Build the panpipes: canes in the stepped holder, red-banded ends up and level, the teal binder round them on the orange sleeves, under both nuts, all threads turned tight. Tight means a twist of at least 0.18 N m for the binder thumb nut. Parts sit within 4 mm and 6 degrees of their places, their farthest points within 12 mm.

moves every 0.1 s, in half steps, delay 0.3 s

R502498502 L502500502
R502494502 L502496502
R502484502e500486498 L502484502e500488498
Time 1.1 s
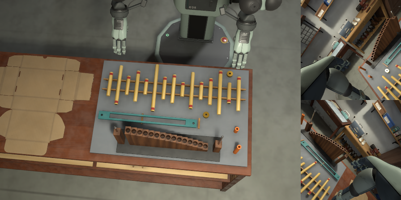C570 R458813418501600500487500401081t513490603i518589604m503590605r489590602e469796498 L561805398500600500512500599080t513510603i518411604m503411605r489410602e589801467

R502472502e496470499 L502470502e500470498
R501458504e499460496 L501458504e500462498
R501448504e513458488 L501448504e501460496
R502446502e517458487 L502446502e501460496
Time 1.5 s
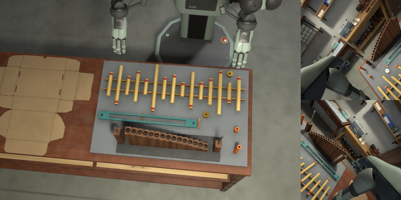C570 R459810418501600500487500401081t513490603i518589604m503590605r489590602e470795497 L561803398500600500512500599080t513510603i518411604m503411605r489410602e589800467

R502454500e508460493 L504454501e500460498
R502460500e501460496 L502460502e500462498
R500460502e498462498 L499460504e499462496
R501460504e496460497 L499462504e499462496
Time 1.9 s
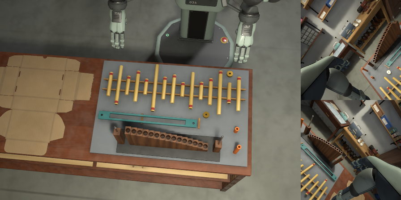C570 R459799418501600500487500401081t513490603i518589604m503590605r489590602e471786496 L561792398500600500512500599080t513510603i518411604m503411605r489410602e589791467

R501456504e501460496 L502458502e501460496
R502458502e501460496 L504458503e500460498
R502460502e501460496 L504460503e500462498
R502462502e496462499 L502462502e499462496
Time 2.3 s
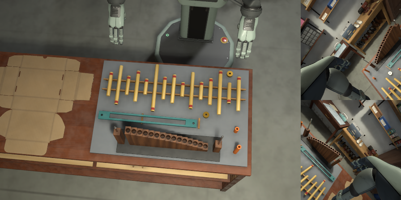C570 R458791418501600500487500401081t513490603i518589604m503590605r489590602e471777497 L561783398500600500512500599080t513510603i518411604m503411605r489410602e589782467

R502470502e485462505 L500470502e497462495
R502484502e485476505 L502484502e497476495
hold
R502498502
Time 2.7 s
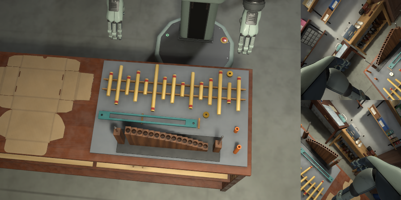C570 R459782418501600500487500401081t513490603i518589604m503590605r489590602e471768497 L561775398500600500512500599080t513510603i518411604m503411605r489410602e589773467

L502500502
hold
hold
B501497500
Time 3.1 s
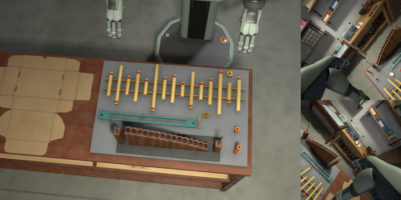C570 R458781418501600500487500401081t513490603i518589604m503590605r489590602e469764498 L561774398500600500512500599080t513510603i518411604m503411605r489410602e589769467

B503489501
B507478502
B510467502
B513458502
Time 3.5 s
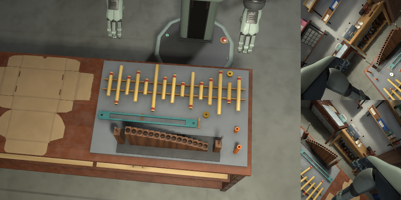C570 R458781418501600500487500401081t513490603i518589604m503590605r489590602e469764498 L561774398500600500512500599080t513510603i518411604m503411605r489410602e588769467

B515450503
B517445504
B518442504
B519441504
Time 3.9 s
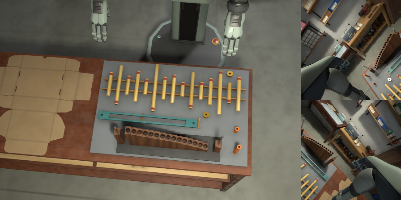C570 R443781414501600500487500401081t513490603i518589604m503590605r489590602e455764495 L546774395500600500512500599080t513510603i518411604m503411605r489410602e575769465

B518441504
B517444504
B516449503
B514456503
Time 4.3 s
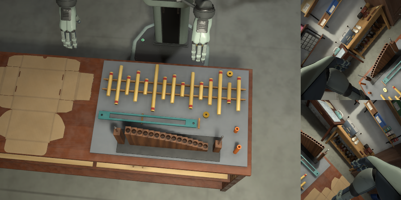C570 R417781408501600500489500401081t513490603i518589604m503590605r489590602e430764489 L520774391500600500510500599080t513510603i518411604m503411605r489410602e550769461

B511464502
B508474502
B505485501
hold
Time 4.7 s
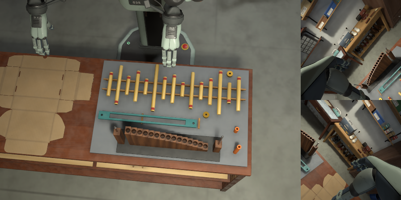C570 R395781403501600500490500401081t513490603i518589604m503590605r489590602e406764484 L498774386501600500509500600080t513510603i518411604m503411605r489410602e527769457

hold
hold
hold
hold
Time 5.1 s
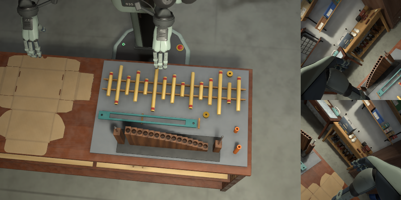C570 R390781402501600500490500401081t513490603i518589604m503590605r489590602e399764482 L494774385500600500509500600080t513510603i518411604m503411605r489410602e520769455

hold
hold
hold
hold
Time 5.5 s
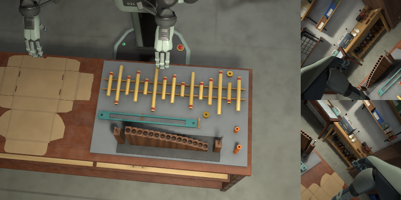C570 R391781402501600500490500401081t513490603i518589604m503590605r489590602e399764482 L494774385500600500509500600080t513510603i518411604m503411605r489410602e520769455

hold
Li499500500m500508500r500503501
R500500502 Li497500500m500529494r500520500
Li496500500m501547476r501549484
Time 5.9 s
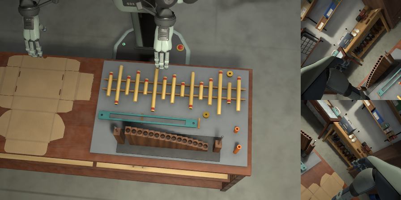C570 R391781402501600500490500401081t513490603i518589604m503590605r489590602e399764482 L494774385500600500509500600080t513510603i518411604m503411605r489410602e520769455

Li496500500m502542464r502551462
Lm502524467r502534457
hold
Lm500502493
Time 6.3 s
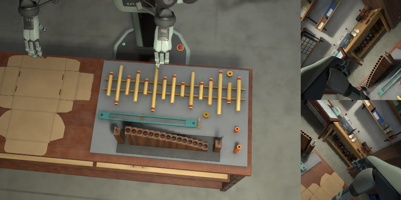C570 R391781402501600500490500401081t513490603i518589604m503590605r489590602e399764482 L494774385500600500509500600067t513510603i515411604m503449592r490446596e520769455

Lm500500495r500500495
Lr500499496
Ri499500500m500492500r500497501
Ri497500500m500471494r500480499
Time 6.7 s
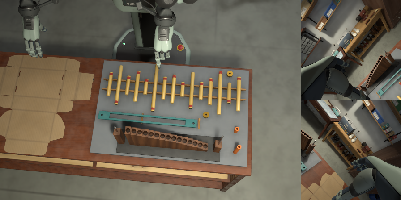C570 R391781402501600500490500401081t513490603i518589604m503590605r489590602e399764482 L494774385500600500509500600060t513511603i513412604m505464566r491467559e520769455

Ri496500500m501453476r501451484
Ri496500500m502458464r502449462
Rm502476467r502467457
hold
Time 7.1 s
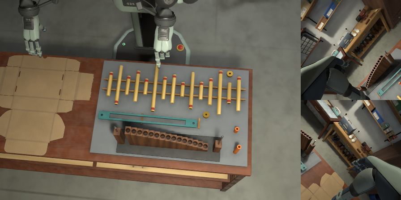C570 R391781402501600500490500401077t513490603i516589604m503570603r489577603e399764482 L494774385500600500509500600060t513511603i513412604m505463563r491466555e520769455

Rm500498493r501499490
Rm500500495r500500495
L502504502502502500500t500498501i500503501
L506518501504510499500t500494501i500506501
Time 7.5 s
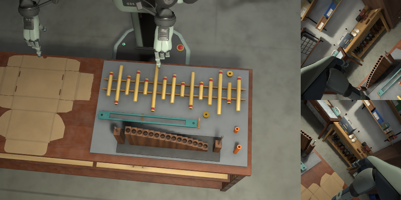C570 R391781402501600500490500401060t513489603i513588604m505537567r491534559e399764482 L494774385500600500509500600060t513511603i513412604m505463562r491466555e520769455

L513536499509520498500t500491501i500509501
L517558497515532499500t500489501i500510500e518510483
L519570498518538500500t500491501i500506499e517508487
L520570500514538501500t500494499e508504493
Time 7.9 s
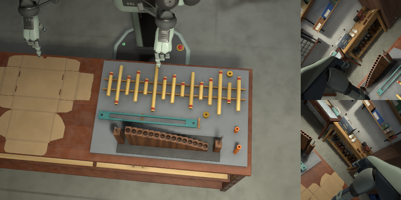C570 R391781402501600500490500401060t513489603i513588604m505537563r491534556e399764482 L495776385501600503514497599055t513508604i513418606m505463562r491466555e520770455

L518570502512536501500t500495499i500504499e493498505
L517574506510536502500t500493499i500507499e481492512
L519578508505538503500t500491500i500510500e475494511
L520580510501538504500t500490500i500507500e479496510
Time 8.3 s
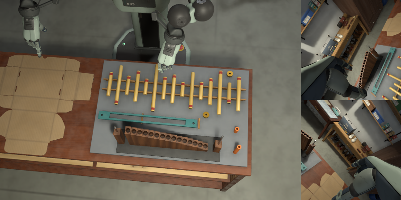C570 R391781402501600500490500401060t513489603i513588604m505537563r491534556e399764482 L499791384503599513541486590039t513497605i513427606m505463562r491466555e523771453

L522584511501538504500t500491500i500505500e488496508
L524586513499538504500t500498500i500504500e497498505
L523588517495536505500t500497500e502498502
L520590521493534505500t500498499i500503499e508500500
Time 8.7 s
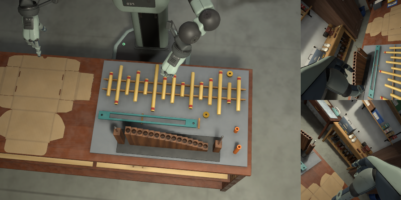C570 R391781402501600500490500401060t513489603i513588604m505537563r491534556e399764482 L503809386505599516565484575024t513487605i513436605m505463562r491466555e518769456

L520590523493534505500t499500500i499500500e512502492
L519592525491534504500t500499500i500501500e504510480
L521592527489534504500t500493499i500506499m500500499r500500499
L519592528489532504500t500498500i500501500m500501500r500500501
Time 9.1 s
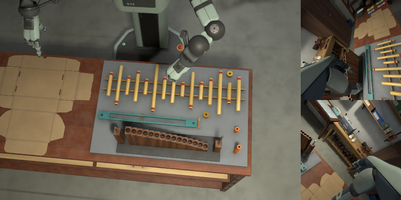C570 R391781402501600500490500401060t513489603i513588604m505537563r491534556e399764482 L507829389505599512583489555019t513483604i513440605m505463562r491466555e518768457

L519592528487532503500i500499500m500500501
L518592530485530503500m500500501r500500501e512520470
L517592534485530503500e517524469
L517594536484530501500t500501500e511532459
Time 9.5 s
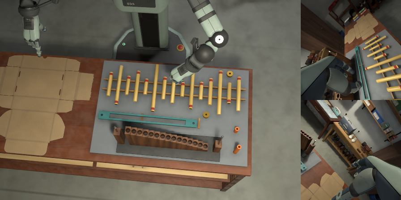C570 R391781402501600500490500401060t513489603i513588604m505537563r491534556e399764482 L511850394504600503594496534014t513480604i513442605m505464562r491466555e518771453

L517594534482528500500e508540455
L514594532482528500500
L512594531480528500500
L511590527480524500500
